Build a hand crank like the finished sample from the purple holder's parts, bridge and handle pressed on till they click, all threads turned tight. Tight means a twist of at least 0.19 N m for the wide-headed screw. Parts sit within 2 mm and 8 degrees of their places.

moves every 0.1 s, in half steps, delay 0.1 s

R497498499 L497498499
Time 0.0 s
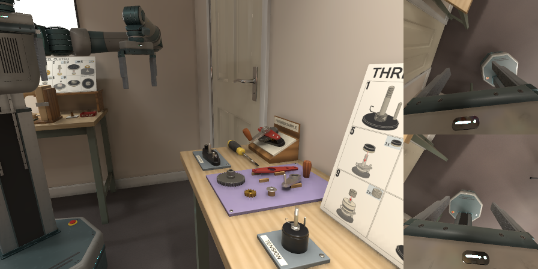C515 R373505422500600500434500425128e324448353 L438516504500600500434500425128e438462588

B502500500
B509500500
B518500500
B527500500
B534500500
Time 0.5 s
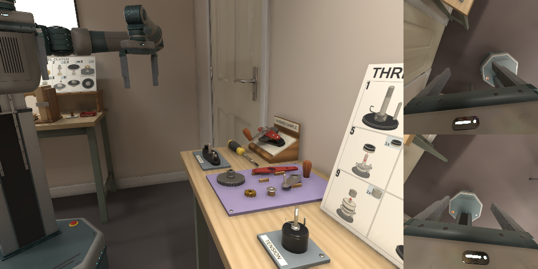C515 R377504418500600500434500425128e329448349 L443516500500600500434500425128e443462584

B542500500
B548500500
B553500500
B556500500
B558500500
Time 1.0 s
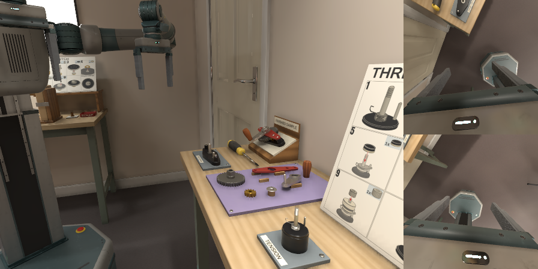C515 R397505401500600500434500425128e348448332 L462516483500600500434500425128e462462567

B559500500
B559500500
B557500500
B554500500
B549500500
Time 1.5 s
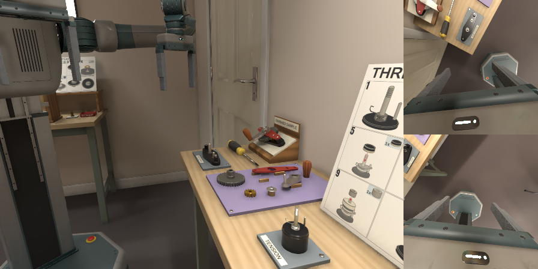C515 R419505381500600500434500425128e371448312 L485517464500600500434500425128e484462548

B543500501
B535500501
B528500500
B519500499
B511500500
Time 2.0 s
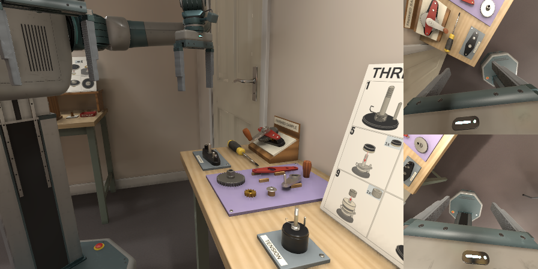C515 R432505370500600500434500425128e384448301 L498517452500600500434500425128e497462537

hold
hold
hold
hold
hold
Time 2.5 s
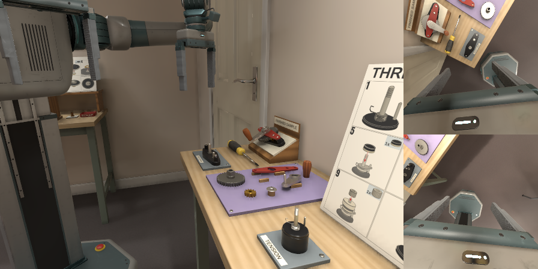C515 R433504369500600500434500425128e385448301 L498516452500600500434500425128e498462536

L503506483500500500460
L510512467500498500460
L523528432500496500460
L536542402500496500460
L546554377500494500468
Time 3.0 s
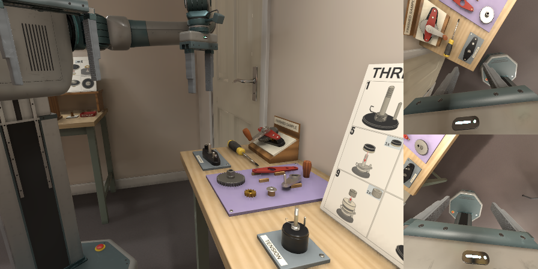C515 R433504369500600500434500425128e385448300 L502520443499600500435500424048e503463527

L550560364
L552560361499494498500e545518365
L552562361499494498500e536524359
L552560361498492497500e529524361
L552562361
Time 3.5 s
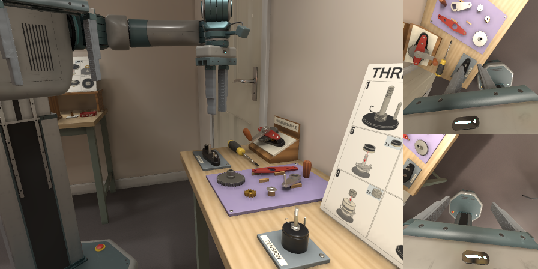C515 R433504369500600500434500425128e385448301 L514534414499600501439500421042e512468499

L552562358498494497500
L554560359498494497500
L552560361499494498500
L548560370501494497500
L539562395e482530378
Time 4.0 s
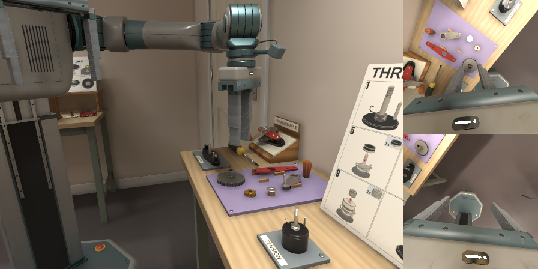C515 R433505369500600500434500425128e385448301 L525547385499600501442500418042e513475469

L525566426498496497500
L515556461
L506544484
L502522496
hold
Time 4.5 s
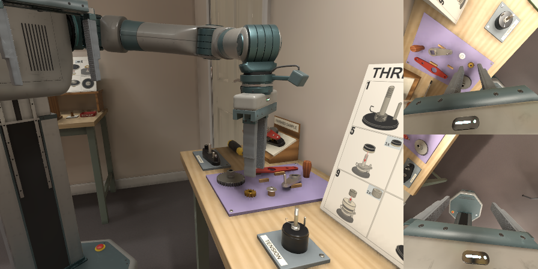C515 R433505369500600500434500425128e385448301 L529559375499600500444500417042e510480458

hold
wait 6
L496496501
hold
hold
L497496502
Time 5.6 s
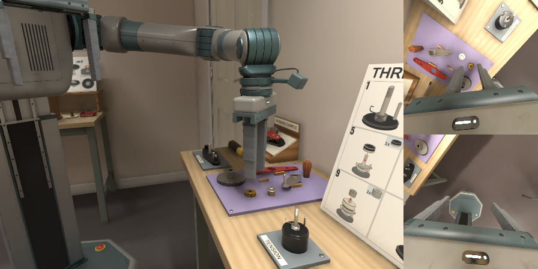C515 R433505369500600500434500425128e385448301 L528559375500600500444500417042e510480458

hold
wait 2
L492504505500498500500
L485516510
L486538512
L489554509500498500500
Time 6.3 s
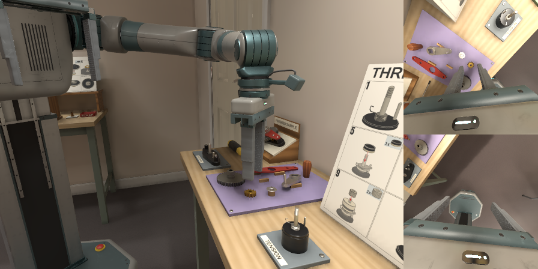C515 R433505369500600500434500425128e385448301 L527561376500600500444500417042e510482459

L495558503
L496552501
L497536499
L496524501
L498512501
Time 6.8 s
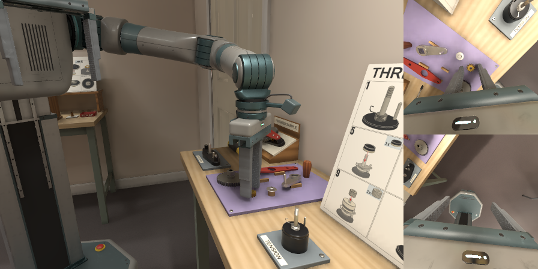C515 R433505369500600500434500425128e385448301 L527571377500600500445500416042e509487459

hold
L498500501
hold
L497498499500500500460
L498496501500500500460
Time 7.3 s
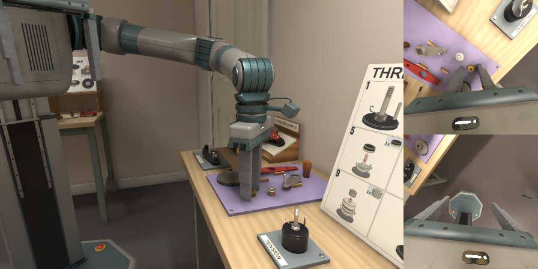C515 R433505369500600500434500425128e385448301 L527572377500600500445500416025e509488459

L498498501500500500475
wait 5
L498478501e502484496
L496458505
L488432529500508500500
L476420561500518500500
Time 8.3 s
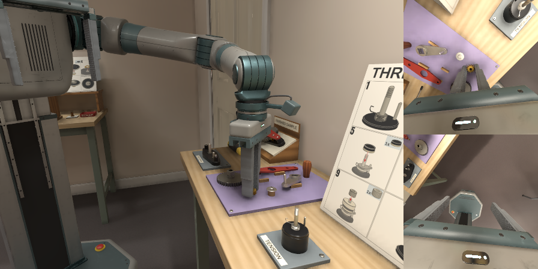C515 R433505369500600500434500425128e385448301 L527569377500600500445500416025e510484461

L466436601500528500500
L457464631500536500500
L451488647501540502500e505486638
L447498652501542502500e496486644
L449498651502540503500
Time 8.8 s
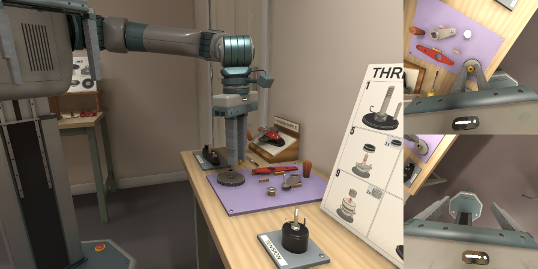C515 R433505369500600500434500425128e385448301 L519559400501600499428500431025e512479488

L448500647502540503500
L454498631502536503500
L460500610503530501500
L471502576503522501500
L481506548
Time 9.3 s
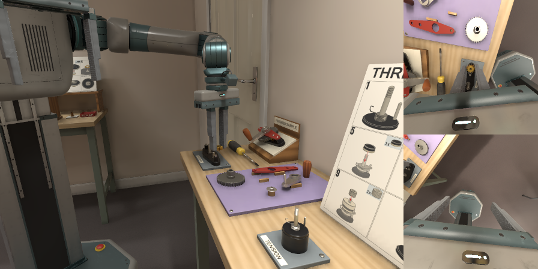C515 R433504369500600500434500425128e385448301 L510559428500600500412500452025e508477513

L490506521501506502500
hold
L497500502
hold
hold
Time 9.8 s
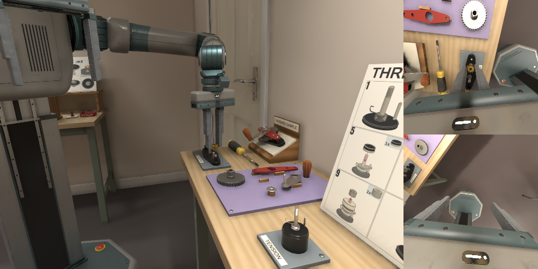C515 R433505369500600500434500425128e385448301 L509561432499600501411500455025e507477515

hold
hold
L497502502
L497510502
L495514503499500498500
L495516503499498498500
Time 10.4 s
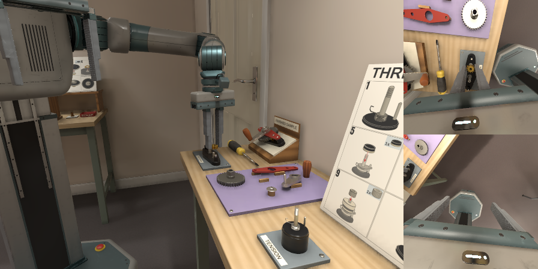C515 R433505369500600500434500425128e385448301 L509562432499600501411500455025e507478516

L497514502499486498500
L498514501500470500500
L497516499500458500500
L497518499500456500500e502506492
L497520502502468499500
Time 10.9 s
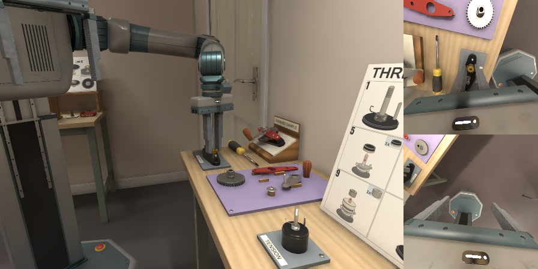C515 R433505369500600500434500425128e385448301 L508565433500600500419500441025e507480516

L498516501
L498512501
L498508501
hold
hold
